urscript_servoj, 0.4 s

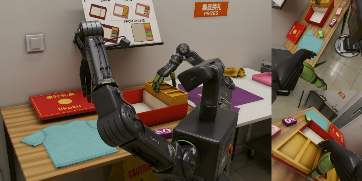R joints 99 84 -64 96 121 -97 -36, 362 -397 130, -1 -1 -100, 50 86 -1, 96, tips 14 -12 123, 21 105 124, 4 103 125, -12 103 122, -28 99 105. L joints 160 47 -111 79 137 -116 -14, 305 290 325, -24 33 -91, -52 75 41, 96, tips 15 12 123, 21 -106 124, 4 -106 125, -13 -107 122, -28 -104 102. Torso joints 242. Base. Camera -246 1032 731, 45 -81 -37, -87 -50 4
servoj([1.7340, 1.4670, -1.1145, 1.6837, 2.1113, -1.6988, -0.6208]) # right
rq_move(0) # right
set_thumb([0.014, -0.012, 0.123]) # right
set_index([0.021, 0.105, 0.124]) # right
set_middle([0.004, 0.103, 0.125]) # right
set_ring([-0.012, 0.103, 0.122]) # right
set_little([-0.028, 0.099, 0.105]) # right
servoj([2.7869, 0.8225, -1.9444, 1.3841, 2.3970, -2.0258, -0.2528]) # left
rq_move(0) # left
set_thumb([0.015, 0.012, 0.123]) # left
set_index([0.021, -0.106, 0.124]) # left
set_middle([0.004, -0.106, 0.125]) # left
set_ring([-0.013, -0.107, 0.122]) # left
set_little([-0.028, -0.104, 0.102]) # left
set_torso([0.242])
set_base([0.000, 0.000, 0.0000])

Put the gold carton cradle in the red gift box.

servoj([1.7249, 1.4753, -1.1180, 1.6929, 2.1119, -1.6869, -0.6277]) # right
rq_move(26) # right
set_thumb([0.014, 0.002, 0.126]) # right
set_index([0.021, 0.098, 0.126]) # right
set_middle([0.004, 0.098, 0.125]) # right
set_ring([-0.012, 0.101, 0.122]) # right
set_little([-0.028, 0.100, 0.105]) # right
set_base([0.000, 0.000, -0.0001])
